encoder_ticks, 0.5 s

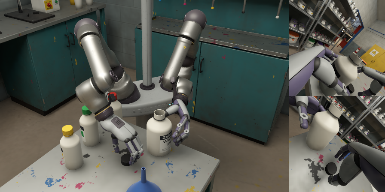R joints 8 26 86 14 37 -61, 572 -325 43, 7 -1 -100, 80 60 5, 64, tips 17 11 137, 26 92 138, 5 92 138, -16 93 134. L joints -40 47 113 13 -48 58, 552 -173 87, 29 -92 -26, -95 -30 0, 106, tips 17 12 136, 28 -115 137, 6 -116 138, -18 -116 134. Camera 1263 -525 725, -79 31 -53, 37 93 -1
2137,2346,3027,2206,2466,1359,64,17,11,137,26,92,138,5,92,138,-16,93,134,1592,2583,3339,2200,1497,2710,106,17,12,136,28,-115,137,6,-116,138,-18,-116,134

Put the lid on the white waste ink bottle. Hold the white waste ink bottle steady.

2143,2385,3000,2184,2492,1400,64,17,11,137,26,91,138,5,92,138,-16,93,134,1573,2628,3270,2231,1517,2692,106,17,12,136,28,-115,137,6,-116,138,-18,-116,134
